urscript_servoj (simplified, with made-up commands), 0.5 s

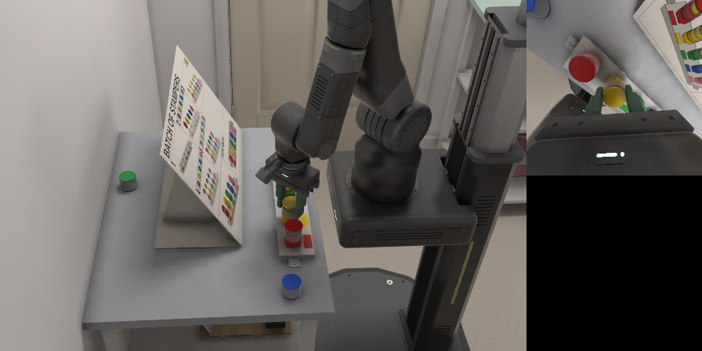R joints -34 30 135 -1 15 166, 277 67 63, 0 0 -100, 75 -66 0, 39. Torso joints 469. Base. Camera 385 1047 1013, -4 -75 -66, -100 5 0
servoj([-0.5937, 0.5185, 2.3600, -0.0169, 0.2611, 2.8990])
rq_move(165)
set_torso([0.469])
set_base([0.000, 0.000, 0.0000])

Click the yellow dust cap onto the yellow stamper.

servoj([-0.5967, 0.5483, 2.3647, -0.0202, 0.2272, 2.9050])
rq_move(137)
